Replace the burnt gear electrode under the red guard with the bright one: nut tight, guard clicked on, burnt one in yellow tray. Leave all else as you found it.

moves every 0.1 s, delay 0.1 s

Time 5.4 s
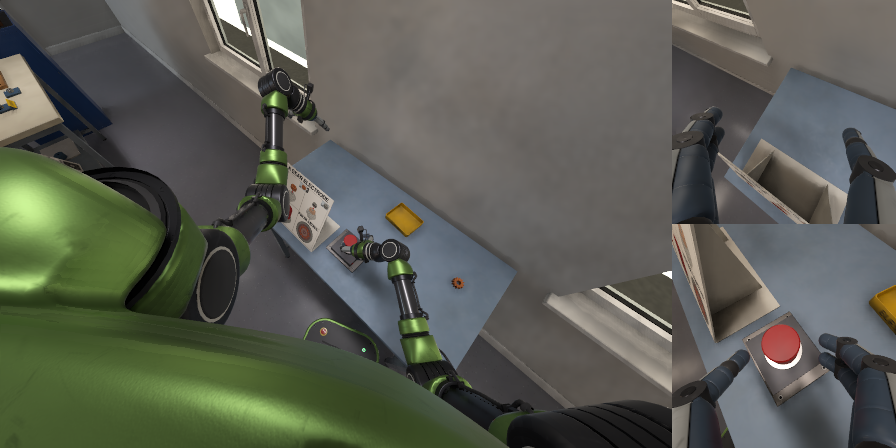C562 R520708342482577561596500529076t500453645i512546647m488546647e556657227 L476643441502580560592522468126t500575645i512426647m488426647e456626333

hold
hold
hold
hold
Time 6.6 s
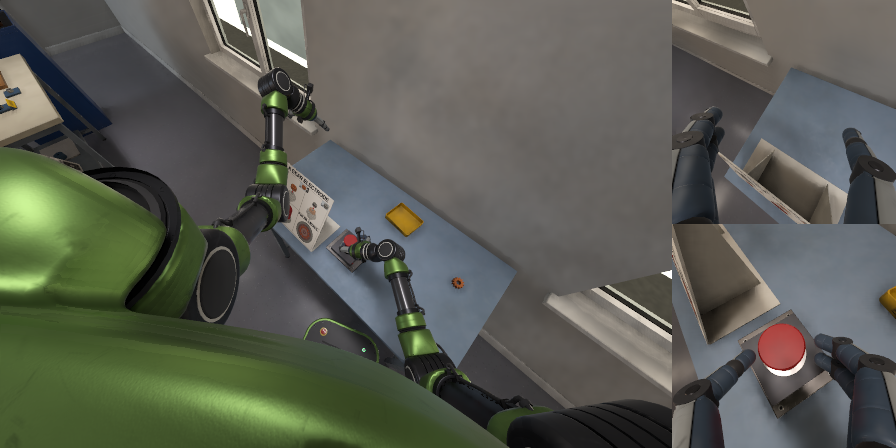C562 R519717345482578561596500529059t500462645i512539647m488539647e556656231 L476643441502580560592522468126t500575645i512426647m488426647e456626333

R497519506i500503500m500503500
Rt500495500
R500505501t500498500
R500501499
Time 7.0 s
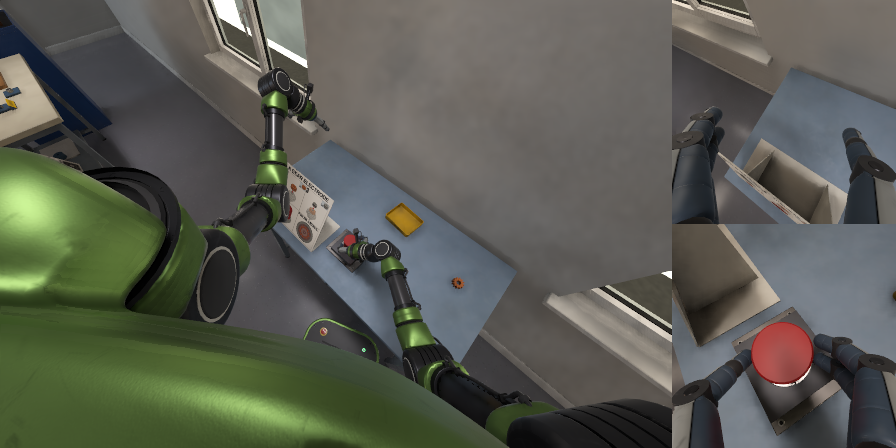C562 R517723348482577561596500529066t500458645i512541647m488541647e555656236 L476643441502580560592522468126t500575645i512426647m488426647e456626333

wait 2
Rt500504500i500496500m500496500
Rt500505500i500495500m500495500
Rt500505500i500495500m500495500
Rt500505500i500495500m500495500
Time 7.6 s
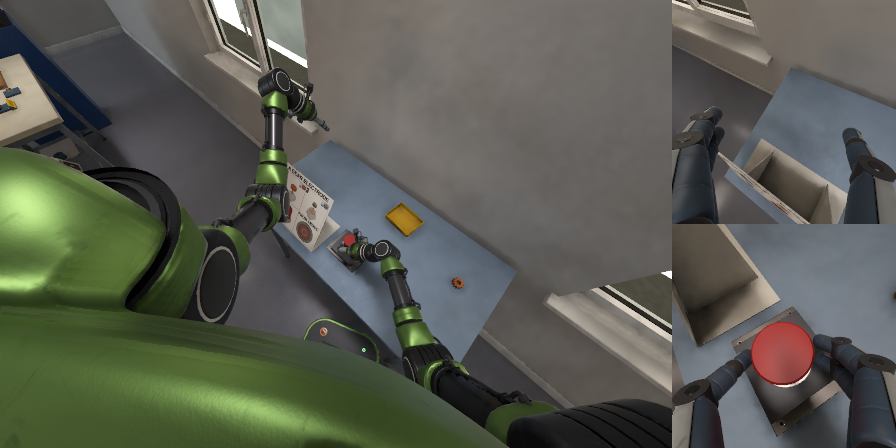C562 R517723348482577561596500529060t500461645i512538647m488538647e555656236 L476643441502580560592522468126t500575645i512426647m488426647e456626333

Rt500505500i500495500m500495500
Rt500505500i500495500m500495500
Rt500499500i500495500m500499500
Rt500507499i500495499m500495499
Rt500522494i500484496m500484496
Rt500536487i500475492m500473492
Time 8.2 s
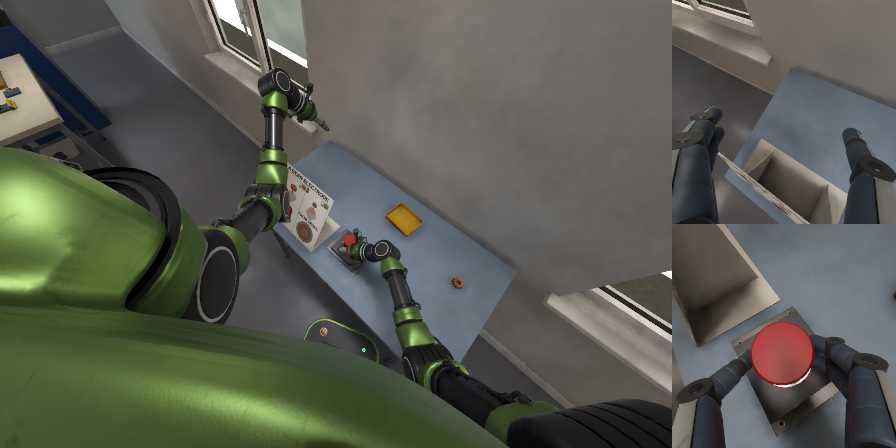C562 R517723348482577561596500529051t500464645i512532646m488533646e555656236 L476643441502580560592522468126t500575645i512426647m488426647e456626333

Rt500538485i500472491m500471491
R502499498502500502500i500471491m500470491
R503498497503500504500
R503499497504500506500
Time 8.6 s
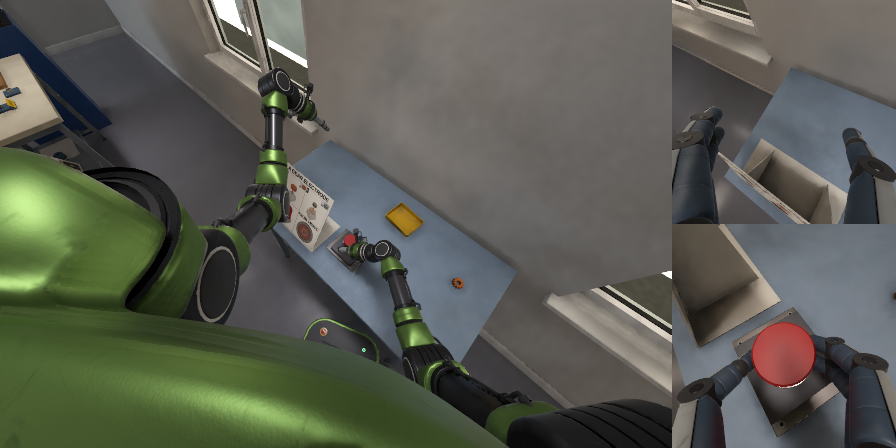C562 R518723348481576562596501529049t500466644i512532646m488533646e555656236 L476643441502580560592522468126t500575645i512426647m488426647e456626333

R503498497504500506500
R503497498
R502495498
R500495500498500497500
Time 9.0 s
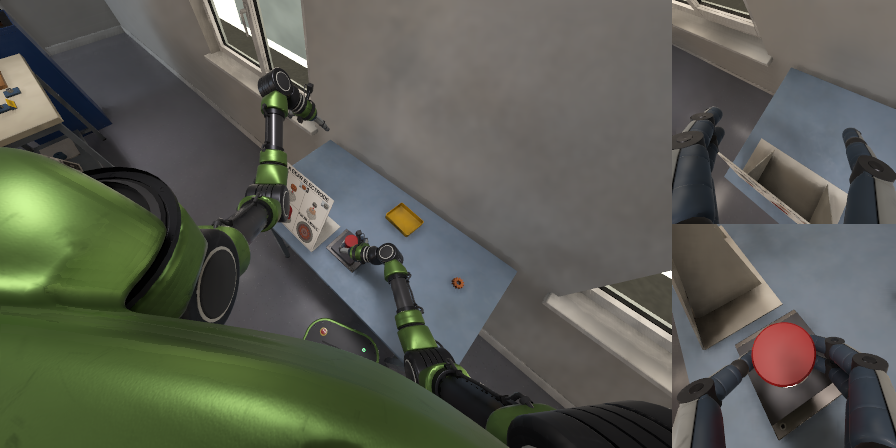C562 R518722347477573564596505529049t500466644i512532646m488533646e556656234 L476643441502580560592522468126t500575645i512426647m488426647e456626333

R498495501496500493500
R498496501496500493500
hold
hold
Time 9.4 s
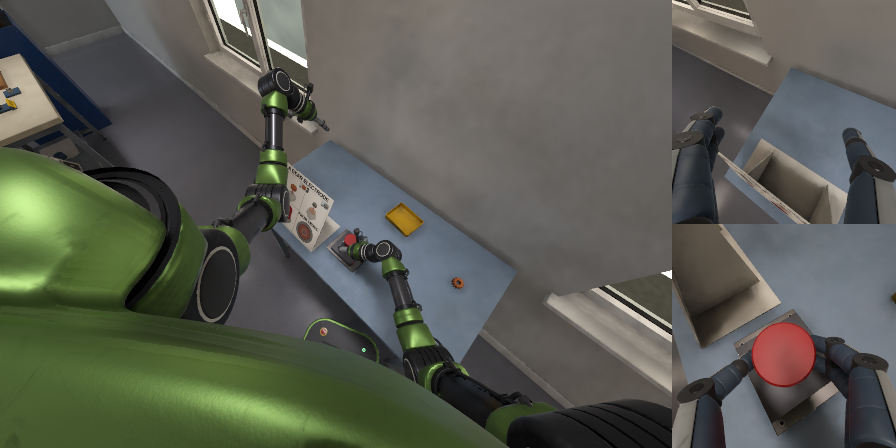C562 R518721348482577561596500529049t500467644i512532646m488533646e555656235 L476643441502580560592522468126t500575645i512426647m488426647e456626333

hold
hold
R500494499499500499500
R500487499
R499477499499500498500
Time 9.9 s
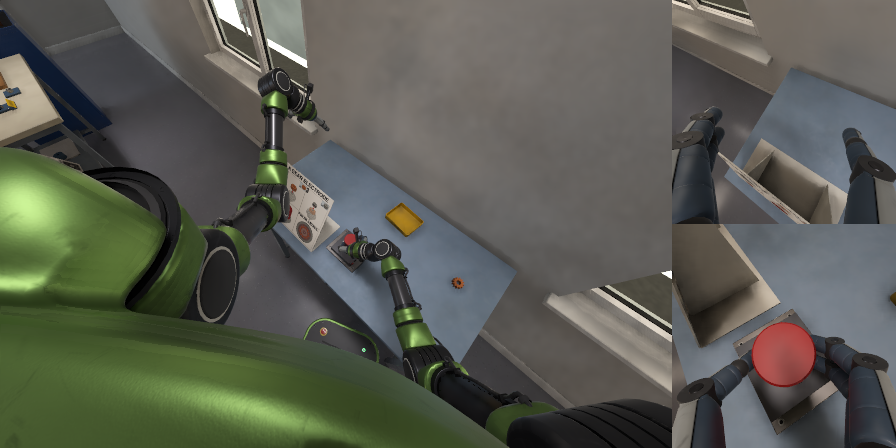C562 R517721348482577561596500529049t500467644i512532646m488533646e555656236 L476643441502580560592522468126t500575645i512426647m488426647e456626333

R502469499
R512466501499502499500
R525469504500505500500
R542482508500509500500
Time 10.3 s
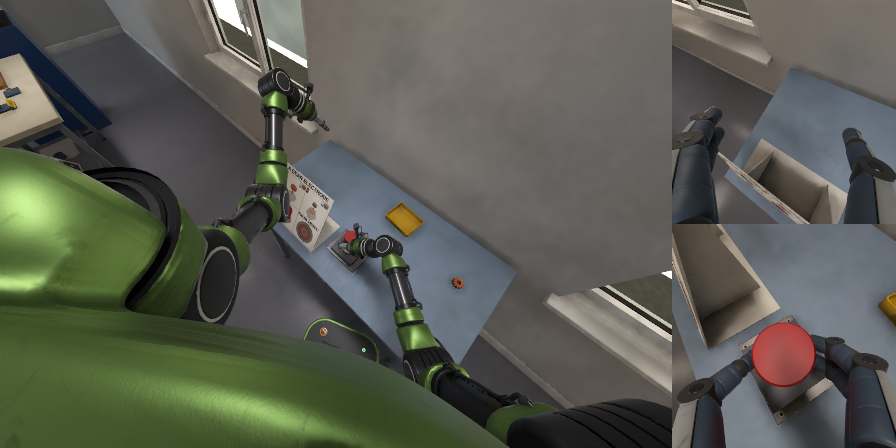C562 R519711348484578560596498528049t500467644i512532646m488533646e556656234 L476643441502580560592522468126t500575645i512426647m488426647e456626333

R553497511500511501500
R558513512500513501500
R558525512500513500500
R554535511500512499500
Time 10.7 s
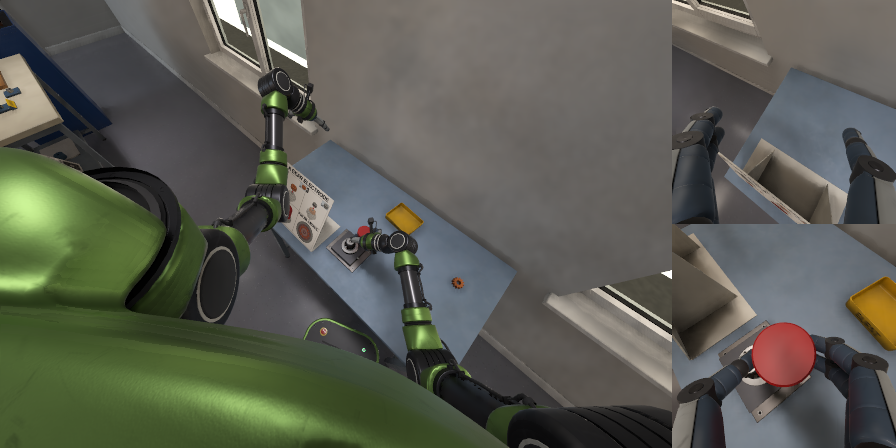C562 R533710352489578561598499518049t500467644i512532646m488533646e557656234 L476643441502580560592522468126t500575645i512426647m488426647e456626333

R549541511500511499500
R544545509500510499500
R539545508500509499500
R530540505
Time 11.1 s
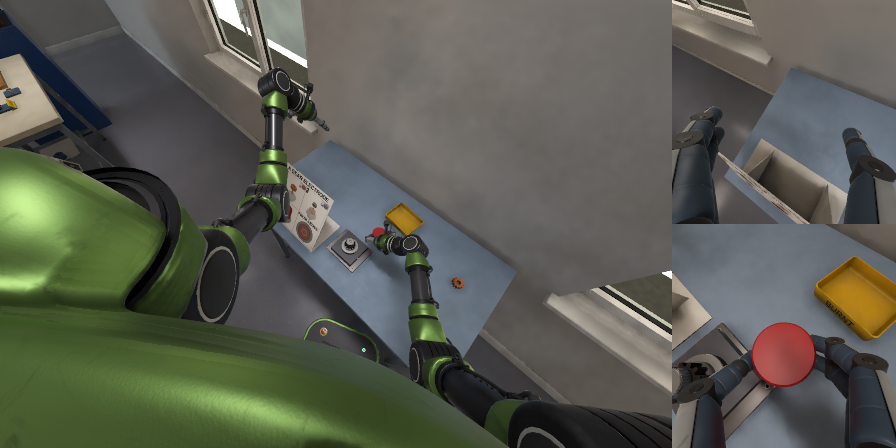C562 R551724356498579562600499504049t500467644i512532646m488533646e560655241 L475643441502580560592522468126t500575645i512426647m488426647e456626333

R520534503500504499500
R510525500
R504518499
hold
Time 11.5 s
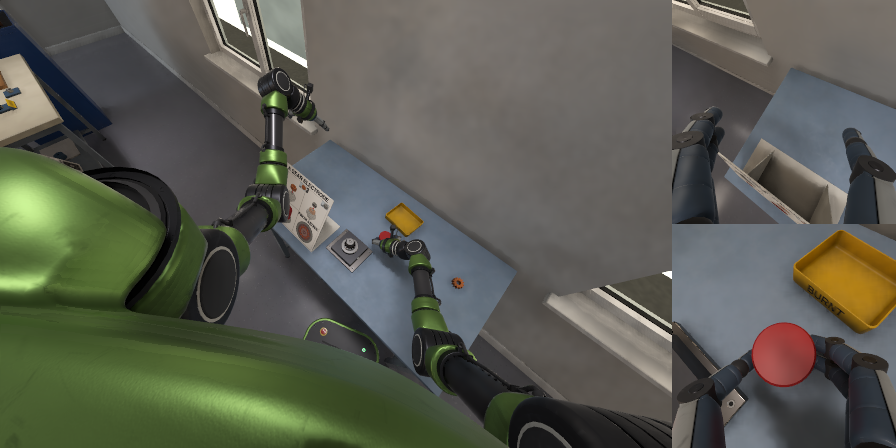C562 R558735357501579562600498500049t500467644i512532646m488533646e561653246 L475643441502580560592522468126t500575645i512426647m488426647e456626332

hold
R500501499
hold
hold
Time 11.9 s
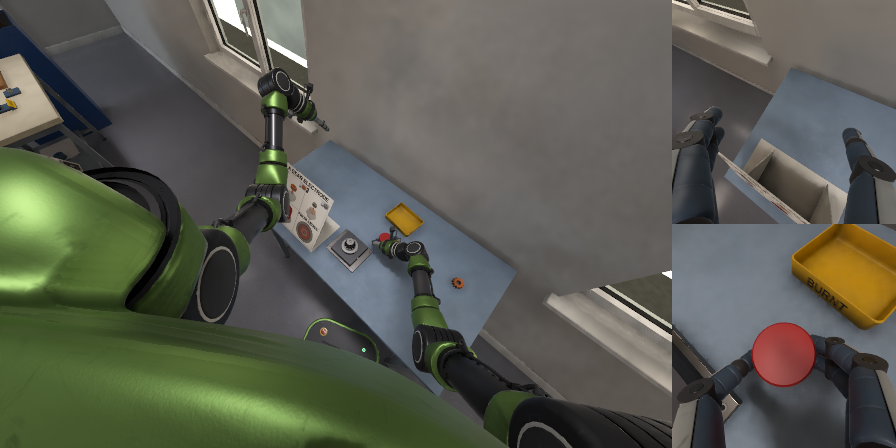C562 R558737357502579562600498500049t500467644i512532646m488533646e561653247 L475643441502580560592522468126t500575645i512426647m488426647e456626333

hold
R500499499t500519496i500484497m500484497
R500498499t500499500i500499500m500499500
Rt500498500i500501500m500501500
R500498499t500498500i500502500m500503500
R501497499t500498500i500504500m500504500
R501495499t500494500i500508500m500507500
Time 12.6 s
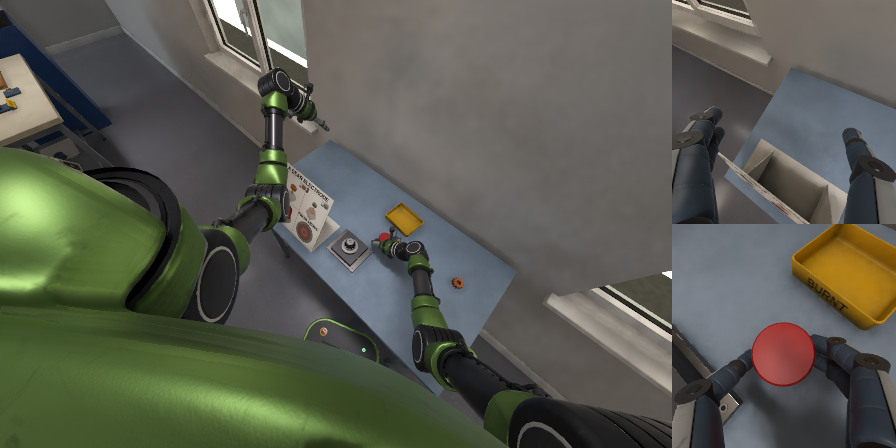C562 R558737357502579562600498500055t500463645i512535647m488536646e561653246 L475643441502580560592522468126t500575645i512426647m488426647e456626332

R501491498t500493501i500508500
R500484497t500495501i500505500
R498472494499501501500
R494461493497503501500
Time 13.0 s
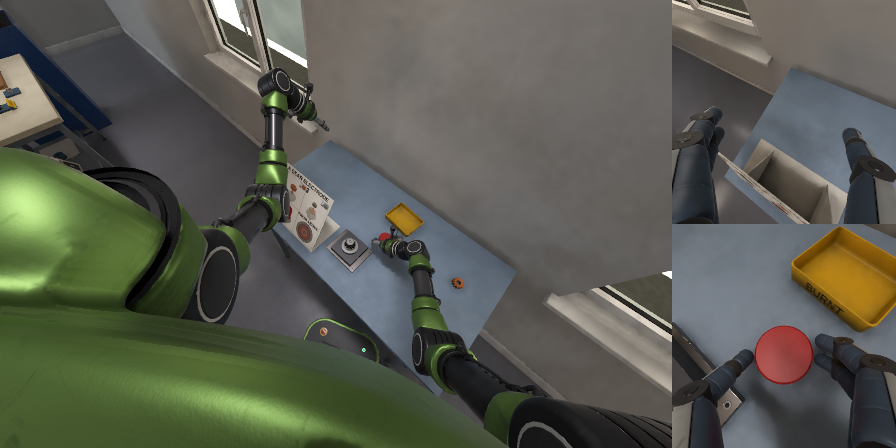C562 R558733357502579561600498499068t500457645i512542647m488542646e561654243 L475643441502580560592522468126t500575645i512426647m488426647e456626332

R486461492493508502500
R478467493490513503500
R471477493487517504500
R468484494486519504500
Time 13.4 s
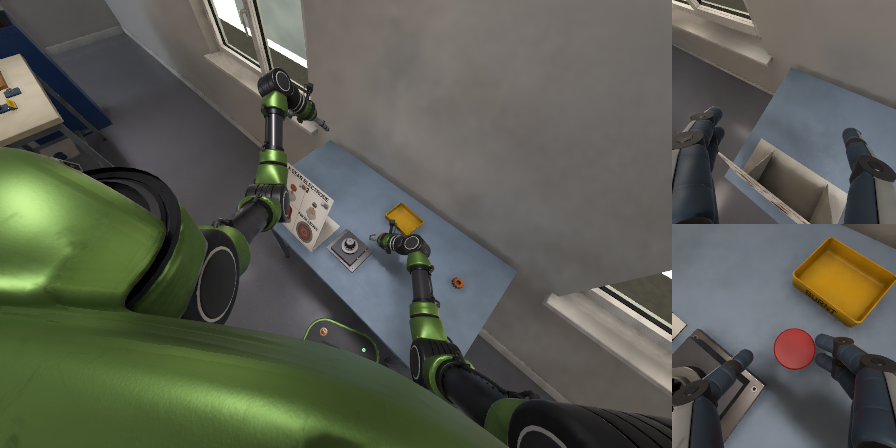C562 R552722355506585553599500488068t500457646i512542647m488542646e558655239 L475643441502580560592522468126t500575645i512426647m488426647e456626333

R467488495485519504500 L501499499
R467488495486519505500
R467489495485519505500
R467489495485519505500
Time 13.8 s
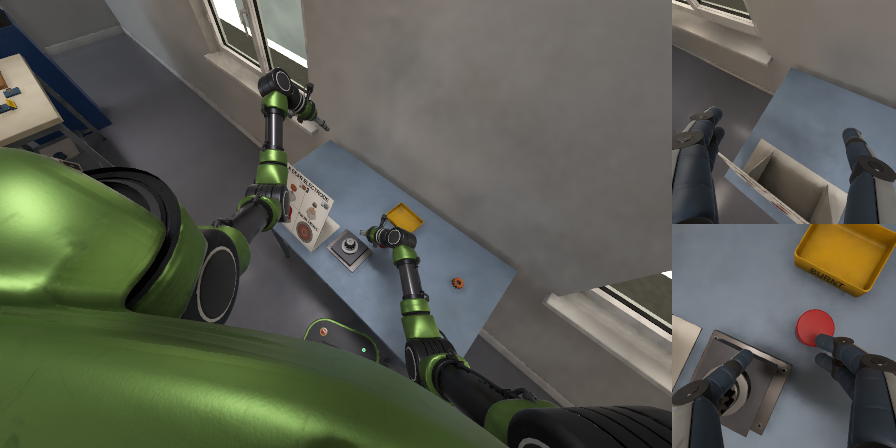C562 R543719353511592539595501469068t500457646i512542647m488542646e557655240 L476643441502580560592522468126t500575645i512426647m488426647e456626333

R467489495485520505500
R468489494485520505500
R468489495485520505500
R468490495485519505500
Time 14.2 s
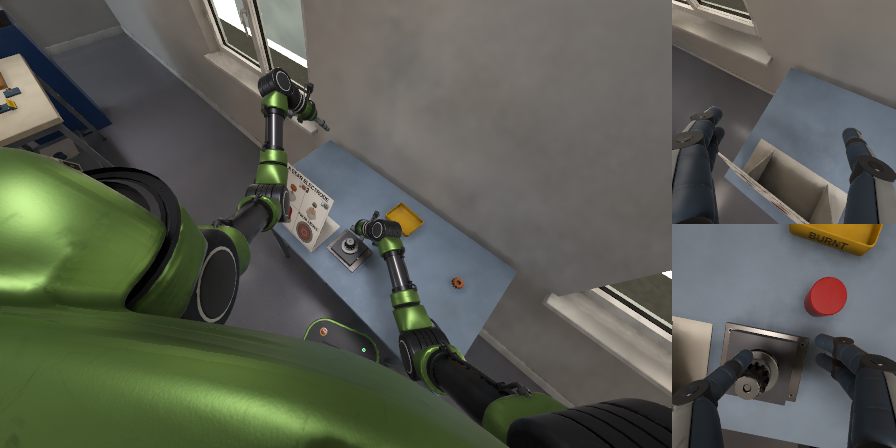C562 R532716351513597520586499449068t500457646i512542647m488542646e554654245 L476643441502580560592522468126t500575645i512426647m488426647e456626333

R468490495485519505500
R469490494485518505500
R473491495488516504500
R480493496490512503500
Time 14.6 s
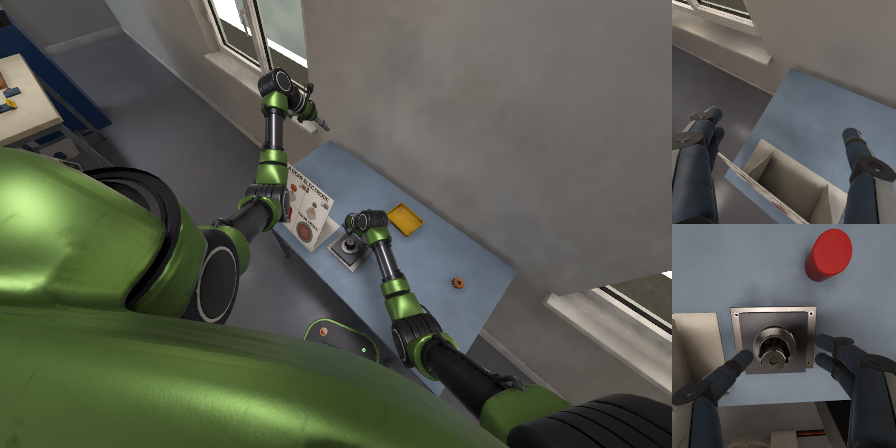C562 R522713350510600501574494433068t500457646i512542647m488542646e550651252 L476643441502580560592522468126t500575645i512426647m488426647e456626332

R487496497494508502500
R493496498496505501500
R497498498
hold
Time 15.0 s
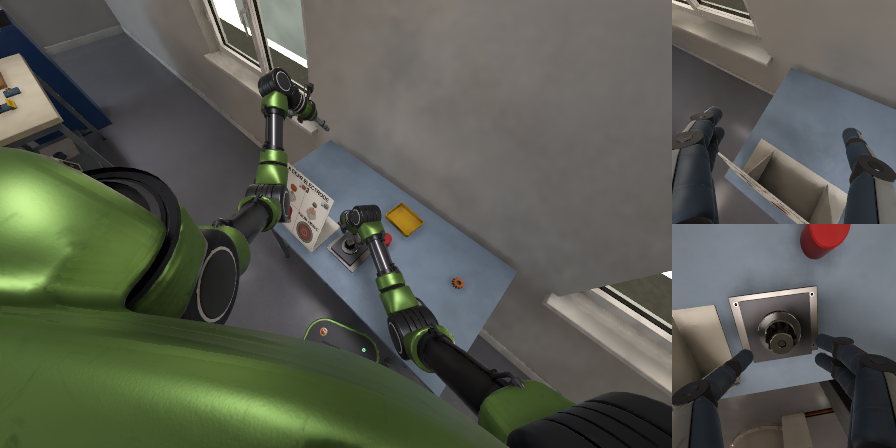C562 R517711349507599492567490427068t500457646i512542647m488542646e548649256 L476643441502580560592522468126t500575645i512426647m488426647e457626332

hold
hold
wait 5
R500504498t500508500i500492500m500492500
R500508498500499500500t500512500i500488500m500488500
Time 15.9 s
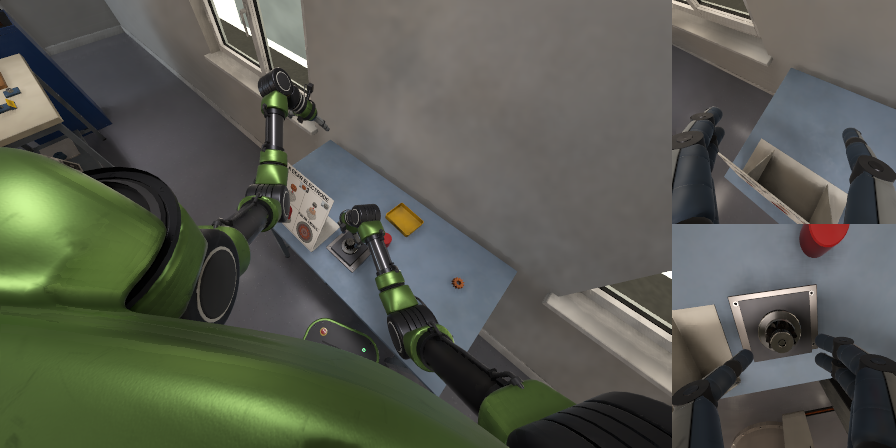C562 R517711349507599492567489427068t500457646i512542647m488542646e547649256 L476643441502580560592522468126t500575645i512426647m488426647e456626332

R500513498500498500500t500512500i500488500m500488500
R500515498t500511500i500489500m500489500
R500516498500498500500t500509498i500493499m500493499
R500514498500498501500t500503500i500497500m500498500
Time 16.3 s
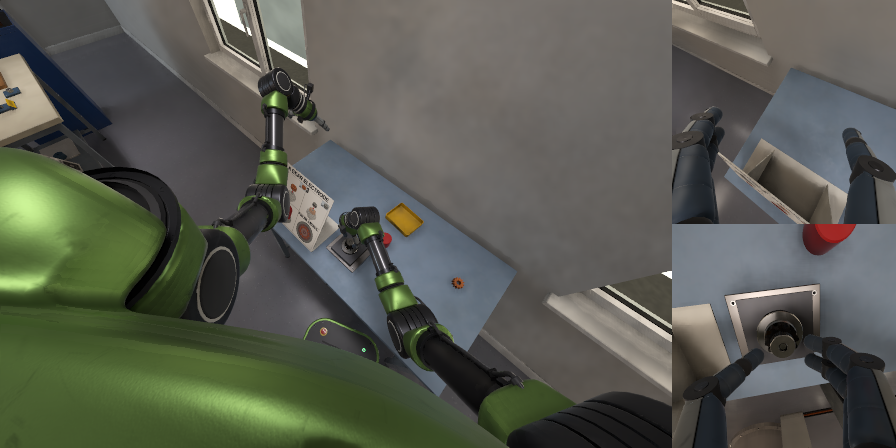C562 R517716349507599492569489428038t500472645i512527647m488528646e547649257 L476643441502580560592522468126t500575645i512426647m488426647e456626332

R500509498t500508498i500494499m500494499
Rt500517495i500486497m500487497
R501501498501499500500t500503500i500497500m500497500
R501500498t500495502i500503501m500503501
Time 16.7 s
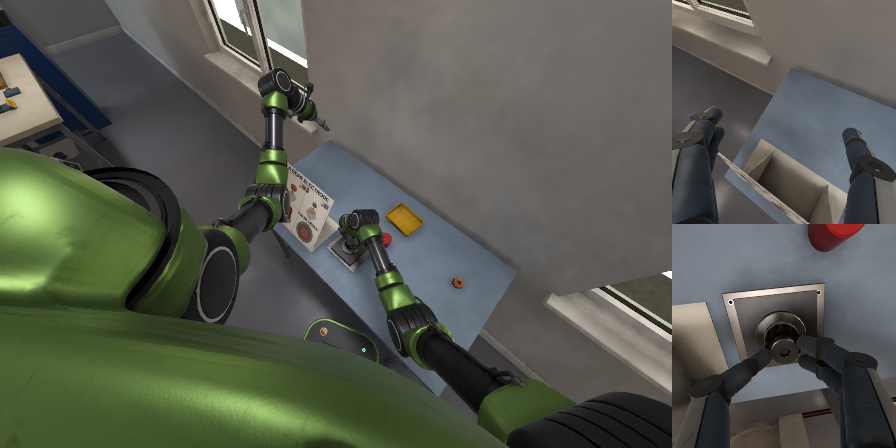C562 R517719349507599492570490429023t500480643i512520645m488520645e547649257 L476643441502580560592522468126t500575645i512426647m488426647e456626332

Rt500491502i500507501
R501500498500500500500t500492502i500505501
Rt500504500i500496500m500496500
R501500499t500505500i500496500m500496500
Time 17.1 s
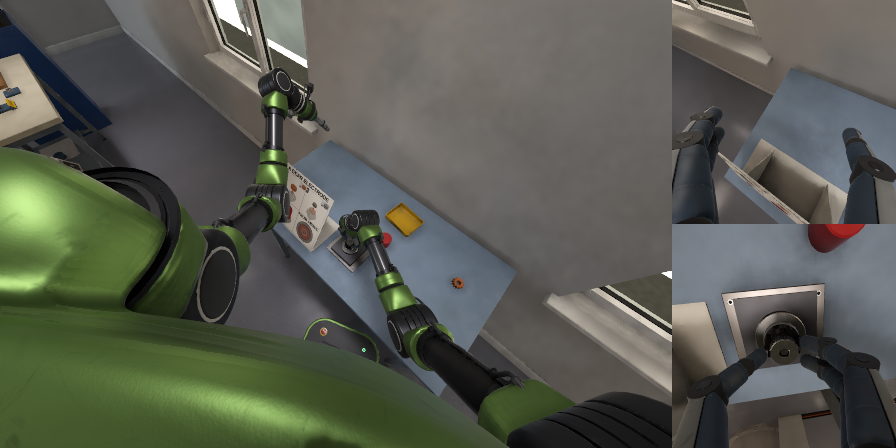C562 R517719349507599493570490429036t500472646i512525647m488525646e547649257 L476643441502580560592522468126t500575645i512426647m488426647e456626333

Rt500506499i500495500m500496500
R501500499t500506500i500495500m500496500
R501500499t500501500m500496500
R501501499i500499500m500496500
Rt500507498i500495499m500496499
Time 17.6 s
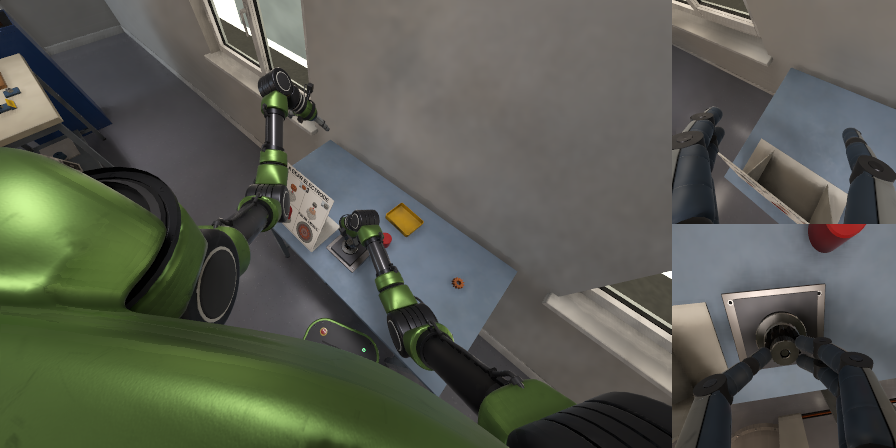C562 R517719349507599492570490429026t500478646i512521647m488521647e547649257 L476643441502580560592522468126t500575645i512426647m488426647e457626332

Rt500519492i500486495m500488495
R500501498500494500500t500529485i500478491m500479491
R500501498500482500500t500531484i500477490m500477490
R501501497500465500500i500476490
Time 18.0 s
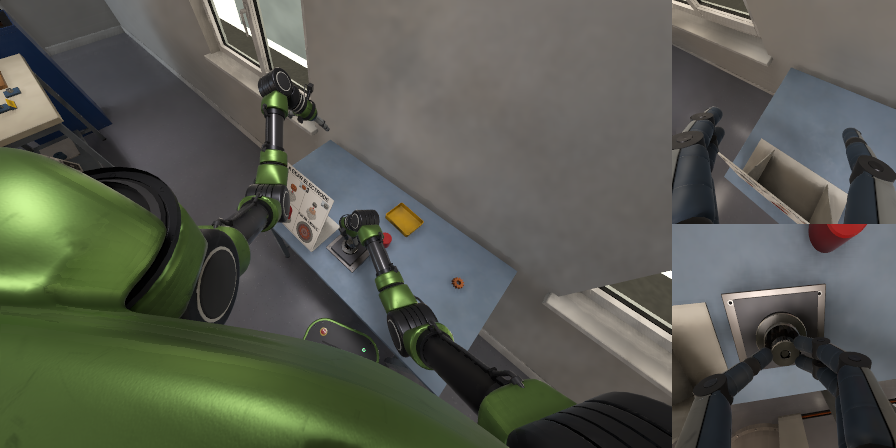C562 R517720349507599493572490431021t500480644i512519646m488519646e547649258 L476643441502580560592522468126t500575645i512426647m488426647e457626333

R501500497500449500500t500528486
R502500497500437500500
R502500497500430501500
R502500498500428501500
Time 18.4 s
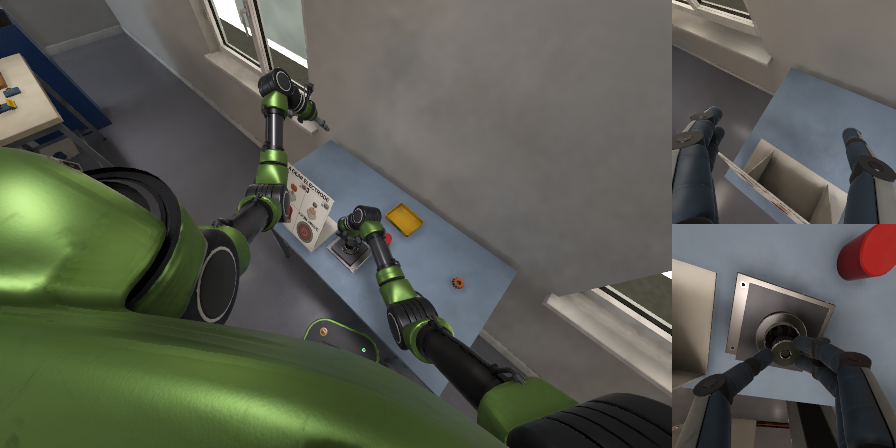C562 R517720348511599498597488479021t500481644i512519646m488518646e547646264 L476643441502580560592522468126t500575645i512426647m488426647e457626333

R502500498500427501500
R502500498500427501500
R502500499499427501500
R502500499499427500500
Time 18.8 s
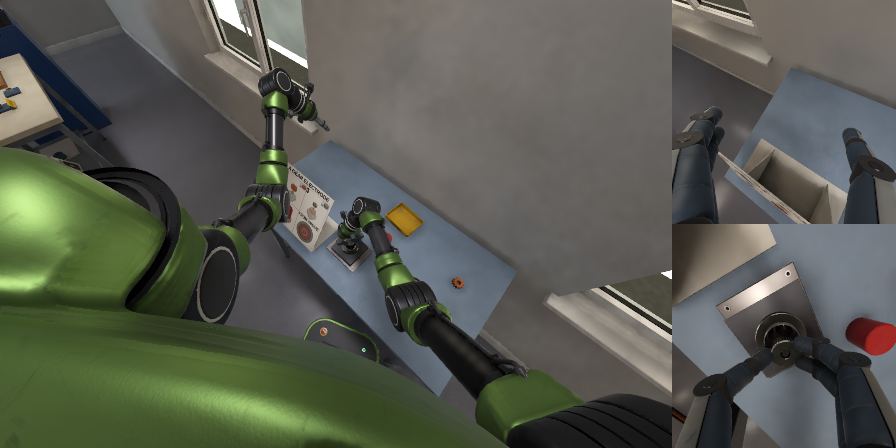C562 R517720348509599507582489556021t500481644i512519646m488518646e545640274 L476643441502580560592522468126t500575645i512426647m488426647e457626333

R502500499499427500500
R502499499499427500500
R502499500499427500500
R502499500499427499500
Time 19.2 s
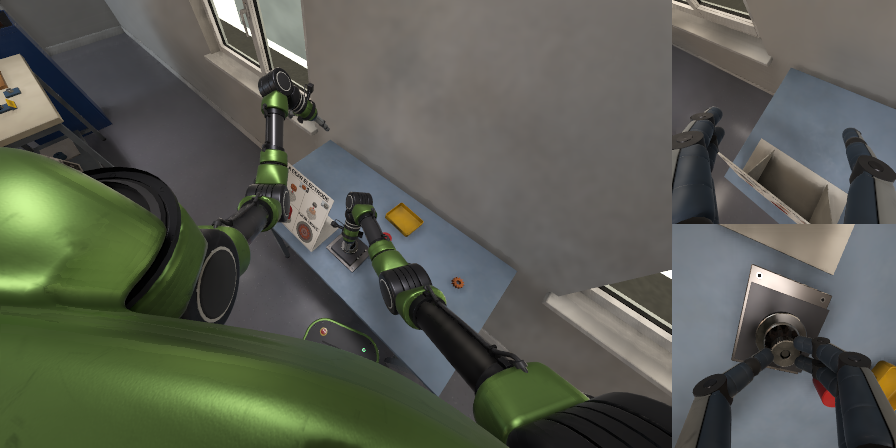C562 R517720348502599511526489596021t500481644i512519646m488518646e542635280 L476643441502580560592522468126t500575645i512426647m488426647e457626333

R501499500500427499500
R501500500500427499500
R501500500500427499500
R501500500500427499500
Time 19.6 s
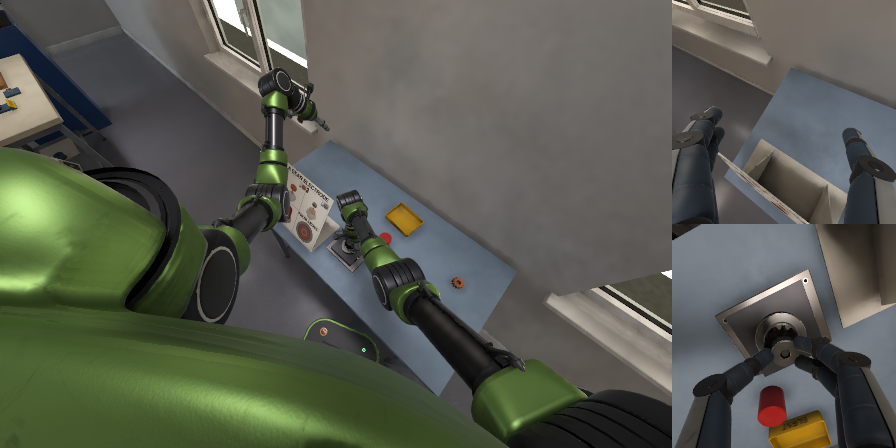C562 R517720348493599509441489580021t500481644i512519646m488518645e537634279 L476643441502580560592522468126t500575645i512426647m488426647e456626333

R500500500500427499500
R500500500501427499500
R499500499501427499500
R499500499501427499500
